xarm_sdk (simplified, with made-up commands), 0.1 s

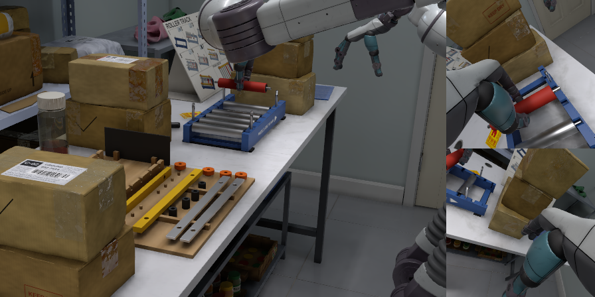R 304 -563 166, 0 0 -100, 94 -34 0, 119, tips 21 -14 152, 30 130 154, 6 130 155. L 626 -333 139, 0 1 -100, 7 100 1, 12, tips 21 -35 153, 23 -80 155, 9 -56 78. Base. Camera 146 1513 617, 26 -90 -34, -96 -29 3
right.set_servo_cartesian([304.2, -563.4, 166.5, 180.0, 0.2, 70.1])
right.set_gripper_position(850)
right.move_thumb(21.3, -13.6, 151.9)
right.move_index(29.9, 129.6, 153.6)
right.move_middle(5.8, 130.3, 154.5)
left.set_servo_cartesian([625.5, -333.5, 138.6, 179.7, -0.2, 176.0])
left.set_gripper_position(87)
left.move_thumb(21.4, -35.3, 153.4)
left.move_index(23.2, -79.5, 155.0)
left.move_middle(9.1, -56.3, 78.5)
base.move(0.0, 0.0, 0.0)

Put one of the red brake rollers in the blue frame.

right.set_servo_cartesian([304.2, -562.3, 167.1, 179.9, 0.2, 70.1])
right.move_thumb(21.2, -13.5, 151.9)
right.move_index(30.0, 129.5, 153.6)
right.move_middle(5.7, 130.2, 154.5)
left.set_servo_cartesian([625.9, -335.7, 129.9, 180.0, 0.1, 176.1])
left.set_gripper_position(0)
left.move_thumb(23.5, -52.0, 149.3)
left.move_index(25.4, -64.6, 150.6)
left.move_middle(9.1, -56.4, 78.5)
base.move(-0.1, 0.0, 0.0)
